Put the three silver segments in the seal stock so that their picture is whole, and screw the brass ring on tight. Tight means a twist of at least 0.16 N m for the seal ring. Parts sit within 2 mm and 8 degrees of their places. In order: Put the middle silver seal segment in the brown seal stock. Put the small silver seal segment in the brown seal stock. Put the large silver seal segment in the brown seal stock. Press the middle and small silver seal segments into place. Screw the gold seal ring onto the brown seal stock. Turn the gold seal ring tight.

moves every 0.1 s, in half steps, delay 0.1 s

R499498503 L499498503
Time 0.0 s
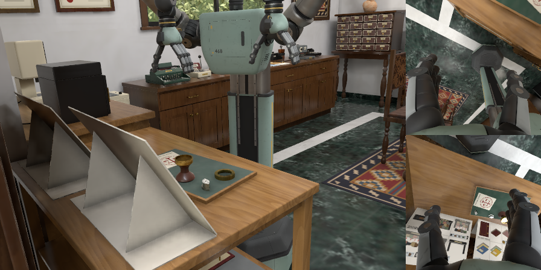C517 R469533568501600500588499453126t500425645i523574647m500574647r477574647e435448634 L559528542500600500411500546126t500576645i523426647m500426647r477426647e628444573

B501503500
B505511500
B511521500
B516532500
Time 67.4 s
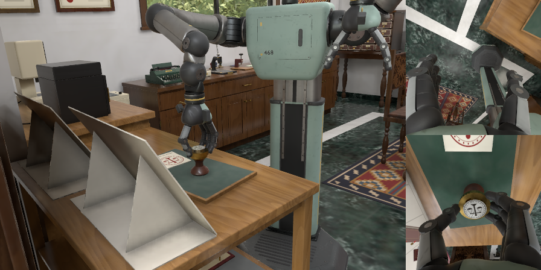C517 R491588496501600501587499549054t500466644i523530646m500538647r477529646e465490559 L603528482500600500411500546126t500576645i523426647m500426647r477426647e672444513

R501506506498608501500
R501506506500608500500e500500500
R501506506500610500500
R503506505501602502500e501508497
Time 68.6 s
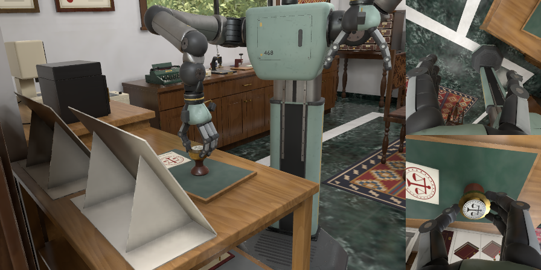C517 R491588497500600499580499441054t500466645i523530646m500538647r477529646e463491561 L603528483500600500411500546126t500576645i523426647m500426647r477426647e672444513

R502510504500530500500
R502512504501532502500
R502512504501532502500
R502510504502532499500
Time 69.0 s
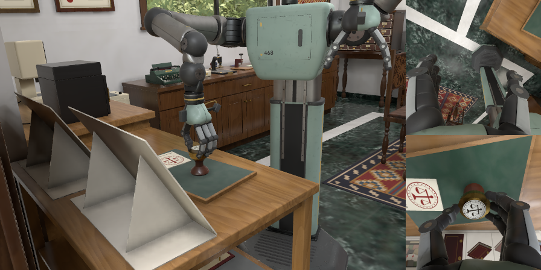C517 R491588497501600499565499424054t500466644i523530646m500538647r477529646e463493561 L603528483500600500411500546126t500576645i523426647m500426647r477426647e672444513

R502510504502532499500
R502512504500532500500
R504510503501532502500
R503510501503532501500
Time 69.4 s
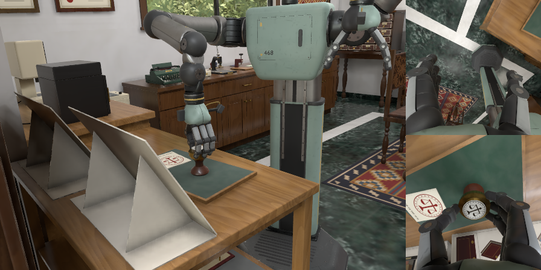C517 R491588497500600499543499410054t500465645i523529646m500538647r477529646e462495561 L603528483500600500411500546126t500576645i523426647m500426647r477426647e672444513

R501512502502530499500
R501510502500522500500
R499510503501516502500
R497510504501514502500
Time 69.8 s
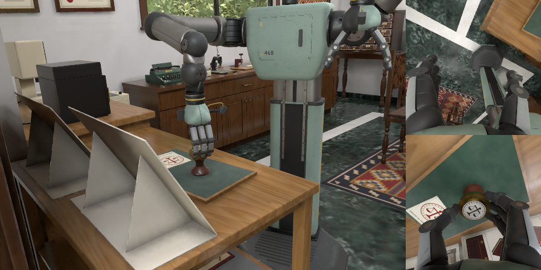C517 R492588497500600499528499404054t500465645i523528646m500537647r477530646e462496561 L603528483500600500411500546126t500576645i523426647m500426647r477426647e672444513

R497512504502512499500
R497512504502512499500
R496510505503512501500
R496512505503512501500i500491498r500488497
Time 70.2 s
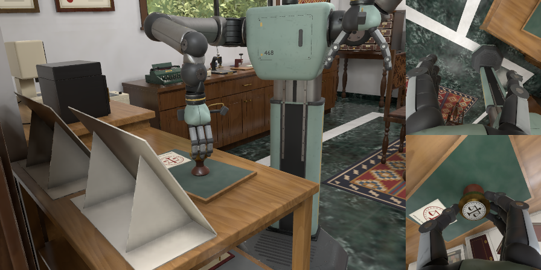C517 R492588496501600499521499402054t500465645i523528646m500537646r477530646e462497561 L603528483500600500411500546126t500576645i523426647m500426647r477426647e672444513

R496512505503512501500
R496510505500512500500
R497510506500514500500
R497512506503514501500
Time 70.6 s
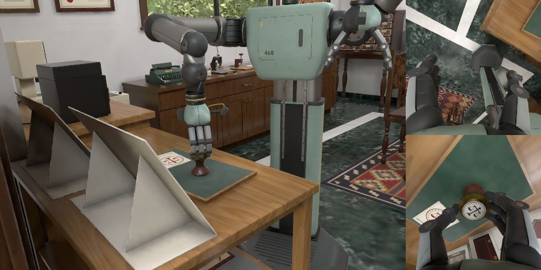C517 R492589496501600498514498401054t500465645i523528646m500537646r477530646e462497561 L603528482500600500411500546126t500576645i523426647m500426647r477426647e672444513

R497512506503514501500
R498512505502520499500
R497512506502528499500
R497512506503532501500
